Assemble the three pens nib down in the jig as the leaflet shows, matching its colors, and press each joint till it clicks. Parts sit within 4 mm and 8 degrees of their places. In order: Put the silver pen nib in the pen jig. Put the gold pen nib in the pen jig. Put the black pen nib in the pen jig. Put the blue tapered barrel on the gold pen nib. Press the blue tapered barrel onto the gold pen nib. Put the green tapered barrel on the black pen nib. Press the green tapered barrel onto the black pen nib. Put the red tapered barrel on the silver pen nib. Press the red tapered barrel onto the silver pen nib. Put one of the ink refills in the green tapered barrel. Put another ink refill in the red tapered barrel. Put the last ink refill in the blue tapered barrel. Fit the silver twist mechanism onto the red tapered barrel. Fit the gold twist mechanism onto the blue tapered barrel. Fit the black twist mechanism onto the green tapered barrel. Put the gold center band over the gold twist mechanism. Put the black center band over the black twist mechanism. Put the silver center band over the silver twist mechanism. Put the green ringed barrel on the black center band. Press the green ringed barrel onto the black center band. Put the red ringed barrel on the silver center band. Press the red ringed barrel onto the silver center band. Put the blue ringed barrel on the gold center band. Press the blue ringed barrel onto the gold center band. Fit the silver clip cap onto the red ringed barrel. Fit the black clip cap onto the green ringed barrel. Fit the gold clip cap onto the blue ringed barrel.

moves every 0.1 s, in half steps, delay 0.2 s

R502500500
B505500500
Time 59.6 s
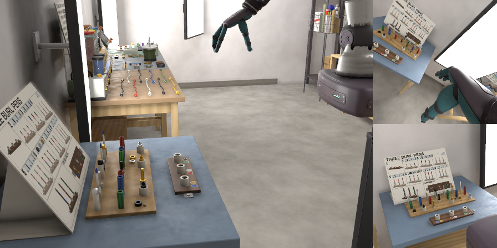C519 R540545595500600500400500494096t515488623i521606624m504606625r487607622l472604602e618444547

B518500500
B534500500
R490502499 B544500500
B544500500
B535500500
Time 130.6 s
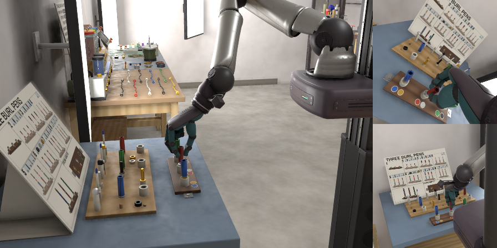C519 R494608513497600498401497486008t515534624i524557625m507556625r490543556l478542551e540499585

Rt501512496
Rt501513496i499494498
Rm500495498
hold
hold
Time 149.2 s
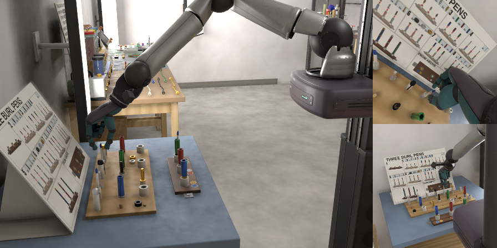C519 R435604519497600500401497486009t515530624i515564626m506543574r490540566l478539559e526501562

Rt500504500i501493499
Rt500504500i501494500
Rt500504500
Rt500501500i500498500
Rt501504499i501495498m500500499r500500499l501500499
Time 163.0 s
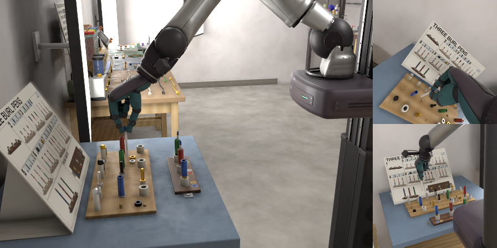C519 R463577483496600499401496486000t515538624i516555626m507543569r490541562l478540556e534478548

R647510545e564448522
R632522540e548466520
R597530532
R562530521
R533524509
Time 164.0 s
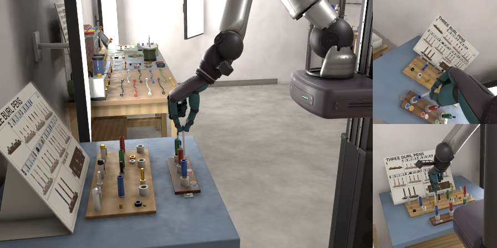C519 R496582493496600499401496486000t515538624i516555626m507543569r490541562l478540556e548465554

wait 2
R500506504t502505499m500501499r500500499l501500499
R500514504500500502500
R500518504
R500520502
R500518502
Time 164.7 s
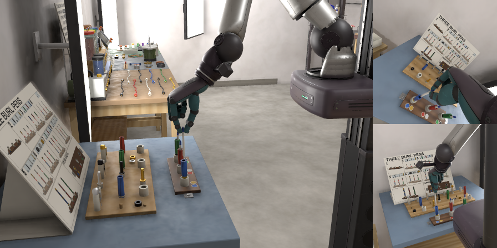C519 R496583493496600500401496486000t516538625i516555626m507544568r490541561l479540555e548466555

R502518502
R502524504498500502500
R504532504
R506542503
R506548501
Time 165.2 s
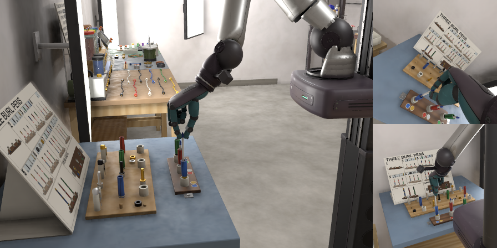C519 R496587493495600499401495486000t516538625i516555626m507544568r490541561l479540555e544470555

R506546501500500502500e461550510
R506542501
R504534502t500505498
R502528502
hold
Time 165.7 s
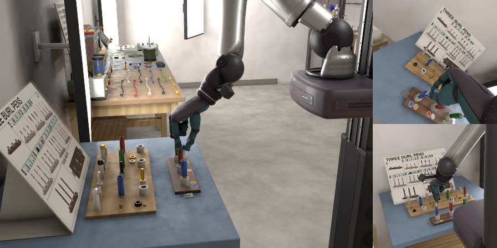C519 R496595494495600499401495486000t516538625i516555626m507544568r490541561l479540555e537478557

hold
R502502502
hold
hold
Rt500503499i500497499
Rt500501500i500499500
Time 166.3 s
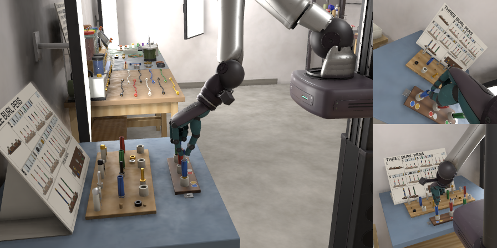C519 R497599494494600499401494486000t515538624i516555626m507544568r490541561l479540555e534482558

Rt500498500i500502500
Rt500496500i499504500
Rt500489500i499512499m500500502r500500501l500500501
Rt500487500i499514500r500500502l500500502
Rt500491500i499510500m500500502
Rm500500502r500500502l500500502
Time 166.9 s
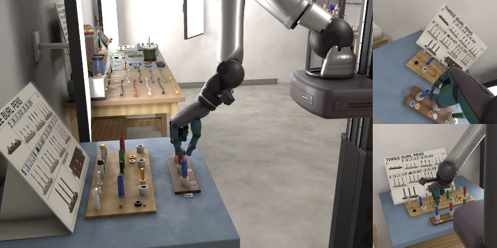C519 R497599494494600499401494486003t515534624i516559626m507544569r490541561l479540555e534482558

Rm500500502r500500502l500500502
Rm500500502r500500502
R502492500m500500502r500500502
R502480500l500499501
R502468500m499500502r500499501
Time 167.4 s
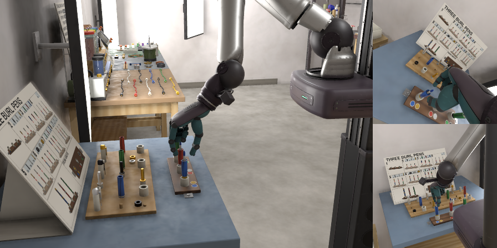C519 R497599494494600499401494486017t515524624i515569626m507544572r490541564l478540558e534482558

R502460502
R502464500
Rl501500501
hold
hold
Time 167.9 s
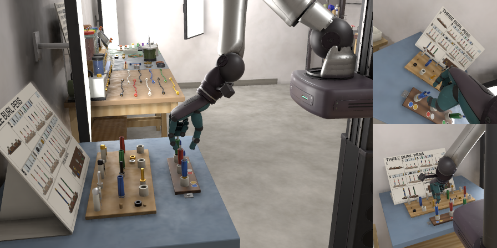C519 R497594494494600499401494486017t515524624i515569626m506544574r490540566l478539559e538476557

R500496502
hold
hold
R502498502t500499500i500502500m500500501
Rt500492502i500511502m500501510
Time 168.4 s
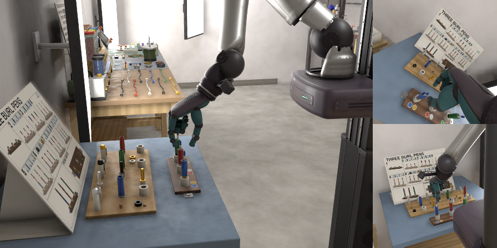C519 R496592494494600499401494486017t515524624i515569626m506544574r490540566l479539560e539475556

Rt500479502i501523502m499509532
Rt500471500i504527500m498537547
Rt500471497i506523497m500558539
Ri506515496m501553519
Ri505508498m502528503
Rm501511499
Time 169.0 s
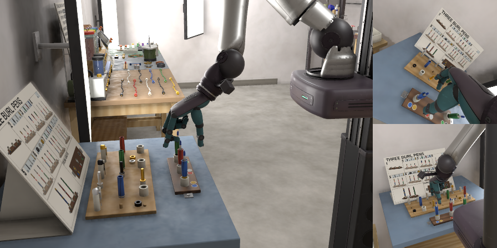C519 R496592494494600499401494486063t515501626i517595627m504563616r490540566l479539560e539475556

hold
hold
hold
Rt500503501i500498501m500498501
R496490500t500517502i500488501m500487501
R484478501t500516501m500487500e510488501
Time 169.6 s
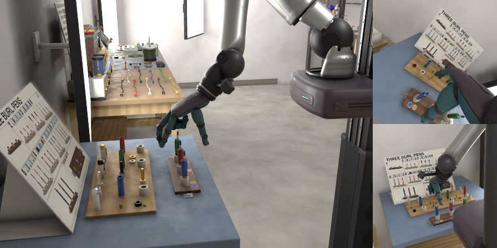C519 R496592494494600499401494486096t515488623i523605624m506606625r490540566l479539560e539475556

R456470500i500489500m500489500e512486497
R424472499t500508499i501490499m500489499e503492492
R389482494t500513500i501489500m500488500e486508483
R367494492500500502500t500515500i500489500m500488500e470526477
R355506491t500513500i500488500m500488500e455542472
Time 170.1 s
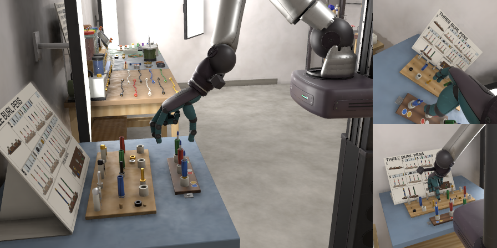C519 R489589493495600499401494486067t515506624i524588625m506588625r490540566l479539560e541473556

R351516491t500510500i500488500m500488500e447556469
R351528491502500502500t500509500i500488500m500488500e441568467
R355538493t500500499i500499500m500499500e439580467
R365552494t501512497i499493498m500494498r500501498l500500498e437592467
R379566495t500503500i500496500m500496500r500500501l500499500
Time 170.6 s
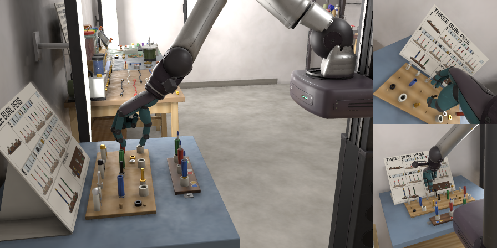C519 R463590492494600500401494486034t515523624i524571626m506571625r490540566l479539560e533481551

R413576498500500504500t500501501i500496500m500496500r500500501
R446582499i500502500m500501500r500500501l500500501
R474578500t501513497i499494499m500494498r500500498l500501498
R490570501t500501500i500501500m501500500r499500500l500501500
R498556500t501508498i500496500m500496500r500500499l500500499
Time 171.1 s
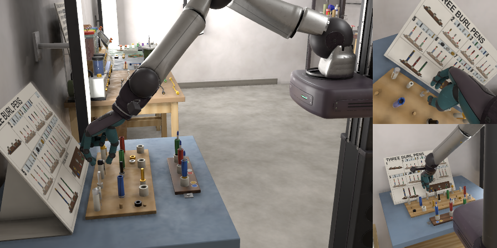C519 R441605491494600501401494486026t515527624i524567625m506567625r490540566l479539560e522498545

R500542502t499494502i501502501m500502502r500500501l500500501
R502526502m500501501
R502514502
hold
Rt500499500
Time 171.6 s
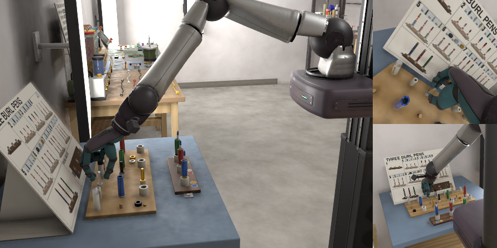C519 R440614491493600501401493486021t515529625i524565626m506565625r490540566l478539559e519506543

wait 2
R502498500t500506500i500494500m500495500
hold
Rt500506500i500494500m500495500
R502500500t500506500i500494500m500494500
Rt500505500i500494500m500495500
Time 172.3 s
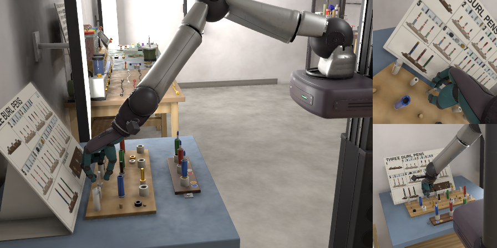C519 R440615491493600501401493486015t515532625i524562626m506562626r490540566l478539559e519506543

Rt500505500i500494500m500494500
Rt500506500i499494500m500494500
Rt500501499m500494499
Rt501505498i499497498m500498498r500500499
Rt501507497i499497498r500500497l501500497
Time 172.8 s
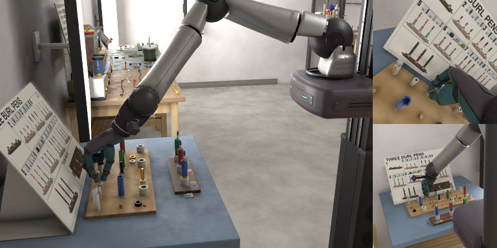C519 R439615490493600501401493486002t515538625i524554626m506555626r490540566l478539559e519507543

Rt501510497i499496498m500497498
Rt501508498m500497499r500500497
Ri499496499r500500497l500500498
Rr500501498
R502496502l500501498
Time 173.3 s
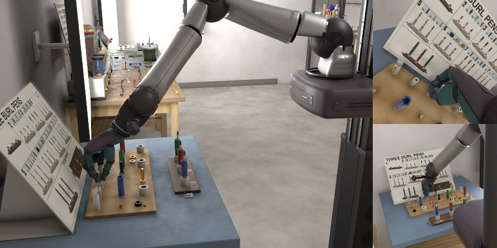C519 R440615490493600501401493486000t515539624i524553626m507554625r490540563l479539557e518507543

R502490502
R502480502
R504464502
R508448505e513466511
R529430513e524444524
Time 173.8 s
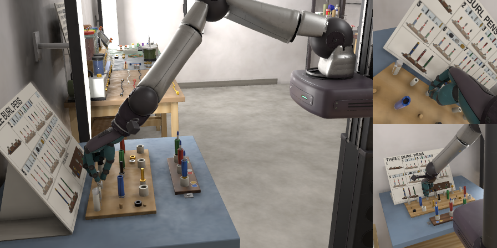C519 R440614490493600501401493486000t515539625i524553626m507554625r490541561l479540555e519506543

R554418525e537422537
R582414537e550406546
R602418543e561402549
R615428548e567406550
R623436549t501508498i499495498r500501499e573410550
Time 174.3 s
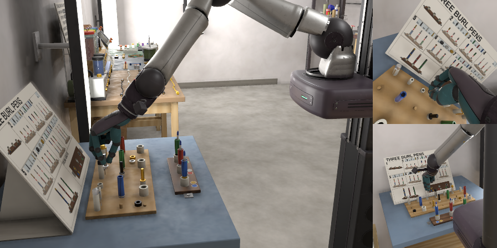C519 R446601493492600500401493486000t515539625i524553626m507554625r490541561l479540555e524494548

R627444553e577416549
R629450555l500500499e580422547
R634460556r499500499e582430547
R633468554e582440545
R625482549e572454542
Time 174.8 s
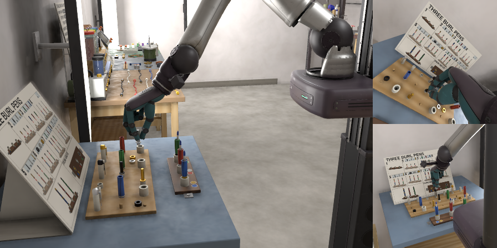C519 R469589502492600500401492486000t515539625i524552626m507554625r490542560l479540554e538476558

R610494542e558470539
R581506531e533490533
R550514520
R527514512t500506498i499496499
R513512507l501500501
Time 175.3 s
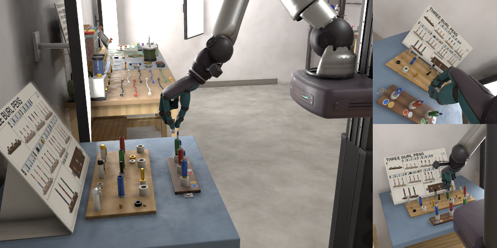C519 R491585511492600501401492486000t515539625i524552626m507554625r490541559l478540554e552468566

Rr500500501
hold
hold
hold
hold
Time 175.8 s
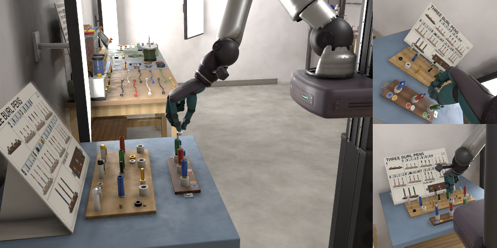C519 R494587513493600501401493486000t515539625i525552626m507554625r490541560l479540554e551469569

hold
R502500498
hold
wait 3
R502506500
R502512498
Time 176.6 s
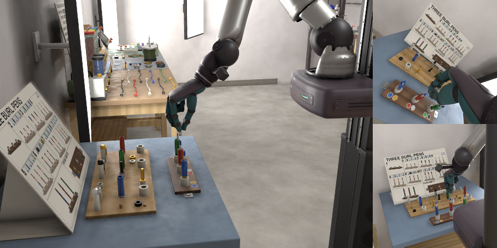C519 R494587512493600501401493486000t515539625i525552626m507554625r490541560l479540555e551469569

R502518498
R500518500
R502516500
R502516500
R502518502502500502500
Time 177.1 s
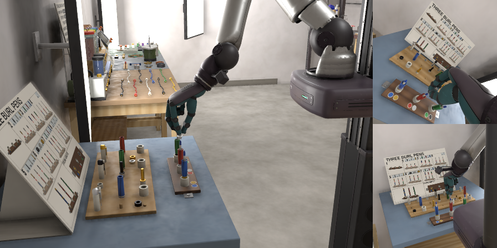C519 R494590512493600501401493486000t515539625i525552626m507554625r490541560l479540555e549472569

R502524502
R502528502
R502532500
R504532502
R504530502e479538516
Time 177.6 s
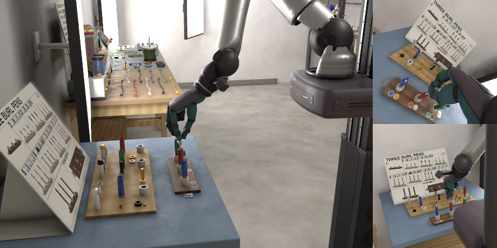C519 R494594512492600501401493486000t515539625i525552626m507554625r490541560l479540555e545476571

R504528502
R504526502
R504526502498500500500
R504522502
R502518502t501506498
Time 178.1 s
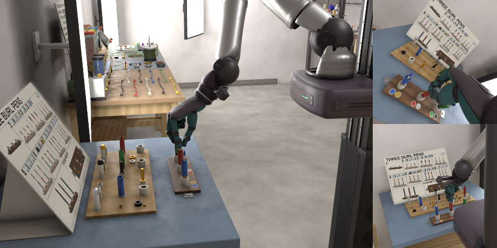C519 R494600512492600501401492486000t514540625i525552626m507554625r490541560l479540555e541483573

R502512502t501507498
Rr500500499l500500499
hold
hold
Rt501505498i499498499m499499500
Rt501499500i500504500m500504501r500500502l500500502
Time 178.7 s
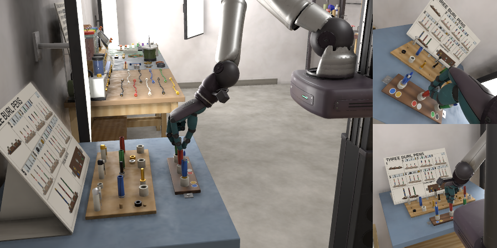C519 R494602513492600501401492486000t514540624i524552626m507553624r490541560l478540554e540485574

Rt501491500i500512500m500511501l501498503
Rt501488500i500512500m500513501r500497504l501499505
Rt501488500i500513500m500513502r500498504
Rt500494500i499509500m500512504l500500503
Ri499504500m500512504
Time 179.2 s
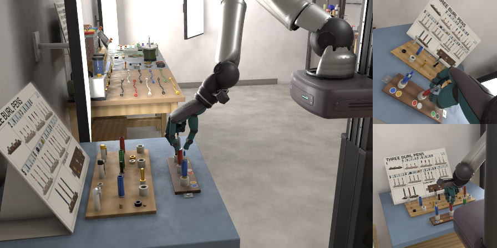C519 R495603513492600501401492486015t515531624i524562625m506559622r490540563l479539558e540486574

Ri499500500m501511504r500501501
R502498500i500498500m501511504r500501501
R502486500t500501500m501510504
R502462500m500501501
R504430500m500495499e546428480
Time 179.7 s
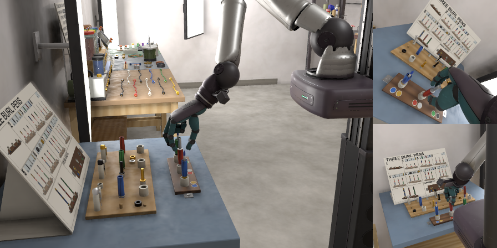C519 R495603513492600501401492486027t515527624i523567625m507571626r490540566l479539560e540486574

R500414498m500493499e560414473
R493414495e559416465
R474432480e536438457
R446458463e500470450
R421488443e459506445
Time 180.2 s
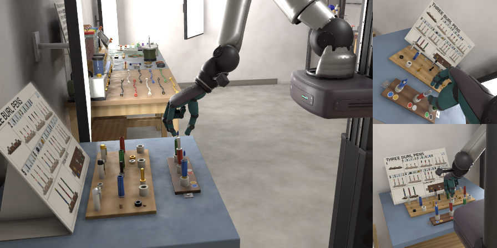C519 R494591512492600501401492486024t515528624i524566625m507567626r490540566l479539560e548474570

R403518430e429540444
R399548427e409570446
R403574430500500500500e403592450
R423592445e408604462
R448604462e421608475
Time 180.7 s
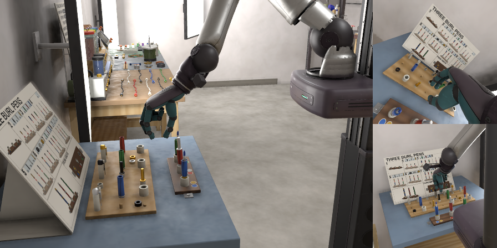C519 R478591501493600501401493486023t515528624i524566625m507566626r490540566l479539560e541475560

R472600480e439598487
R487586493e455584496
R498566498e470566501
R502550500e478550502
R502534502e486536501
